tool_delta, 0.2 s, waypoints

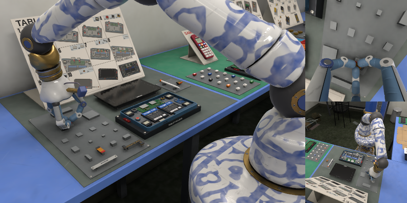R -240 410 685, 15 99 9, -83 17 -53, 7, tips 0 -10 131, 12 6 132, -11 5 132. Base. Camera 419, 0 45 89, 100 1 0

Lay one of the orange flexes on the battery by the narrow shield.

R500500500500500500496t500501500i497499498m503500499 B500500500
